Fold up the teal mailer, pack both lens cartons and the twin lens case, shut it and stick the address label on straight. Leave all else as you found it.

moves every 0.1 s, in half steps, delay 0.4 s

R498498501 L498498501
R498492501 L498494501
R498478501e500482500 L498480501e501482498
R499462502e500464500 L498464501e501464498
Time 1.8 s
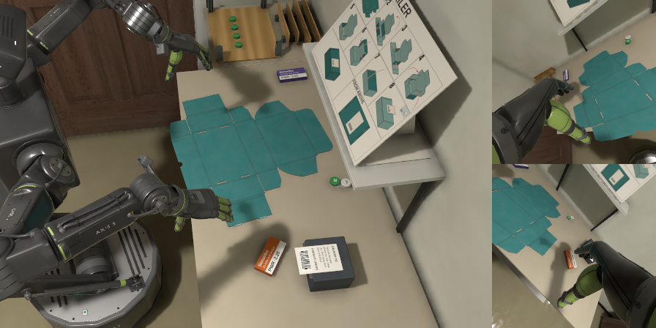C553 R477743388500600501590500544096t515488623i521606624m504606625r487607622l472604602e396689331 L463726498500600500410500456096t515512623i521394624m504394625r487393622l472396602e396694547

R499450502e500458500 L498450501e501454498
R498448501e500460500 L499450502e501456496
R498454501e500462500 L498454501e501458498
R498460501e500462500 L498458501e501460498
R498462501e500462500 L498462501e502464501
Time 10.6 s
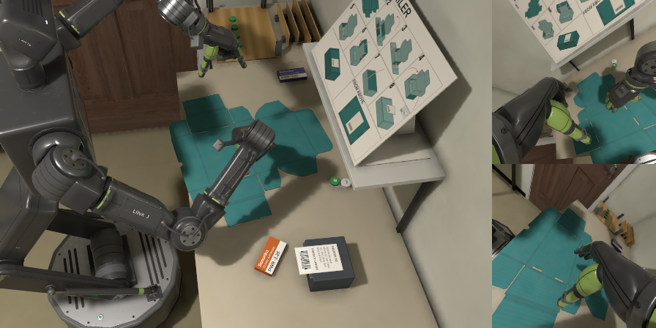C553 R501770458501600498471502596096t515488623i521606624m504606625r487607622l472604602e466755388 L489708481500600500406500466071t515512623i515396624m506456575r490460566l478461559e428675537

hold
hold
hold
R496494501
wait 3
R491518520t500505501i500495501m500495500r500495500l500497502 L484528503500506500500t500490501i500511501
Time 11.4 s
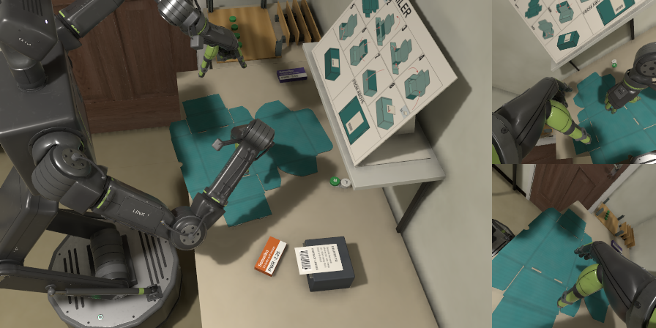C553 R500770459501600498470502596096t515488623i521606624m504606625r487607622l472604602e466755388 L489708481500600500406500466071t515512623i515396624m506456575r490460566l478461559e428676537

R483538541499498502500 L470558506499510502500t500488501i500512501
R483560543i500495501m500495500r500495500l500497502 L461578509499512502500t500487501i500512500
R485572531t500505501m500499500r500497500l500497501 L456586510499516502500t500490497i500510490
R490568518t500510502i500495501m500499500 L457592508497516501500t500489490i500512484
R493552508t500501500i500499500m500498500 L458590506497516503500t501487483i501511484e482550538
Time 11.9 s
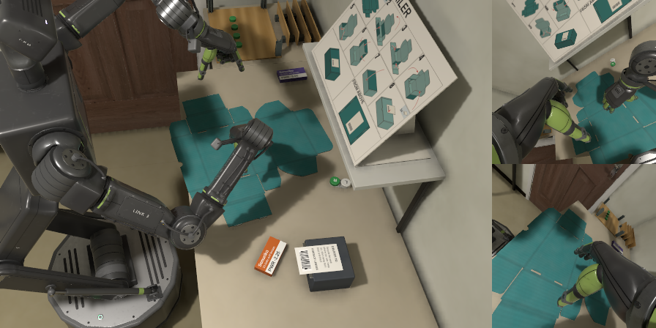C553 R499774463500600498470502595095t515492624i521601625m504603625r488603622l472602604e465757391 L486714481499600500405499470058t515504624i515406626m506456575r490460566l478461559e427679541

R497538503 L456590506499516504500t501490485i501508490e482546534
R497528503 L455590507499516502500t500494491i500503496e480550531
R497512501 L457592508499516502500t499496497i500502499e479552531
L457592508499516504500t499499500i500502500
R498498499 L458590506499516504500t500495499i501507499m500500498r500500498l501500499
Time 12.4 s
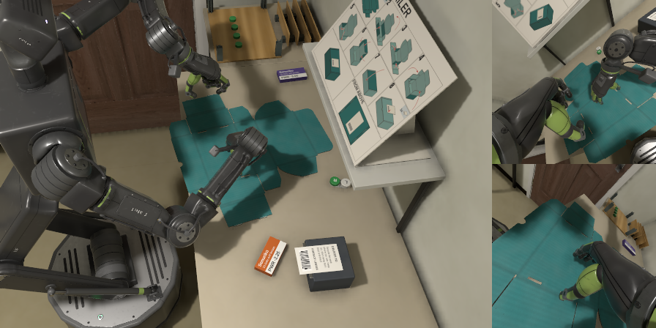C553 R497791468500600498470502595088t515496625i521598626m504599625r488600622l472599605e461762392 L473742484497600499401497486030t517485608i516424608m506456575r490460566l478461559e423693551

L458590506499516502500t500498499i500501500m500500499r500500499l501500500
L457592508499516502500t501499499m500501500r500500501
L458592506499514502500m500500501r500500501l500500501e472552518
L466592501499512502500
L478590496498508499500
